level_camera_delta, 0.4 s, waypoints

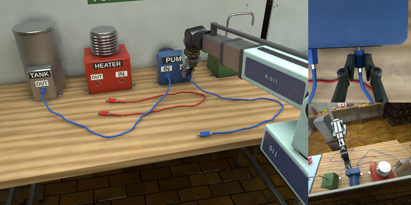R 138 619 1243, -8 93 37, 98 0 21, 18. Base. Camera 684, -1 53 85, 100 2 0

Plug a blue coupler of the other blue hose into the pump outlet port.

R496500519501500500482 B500500500
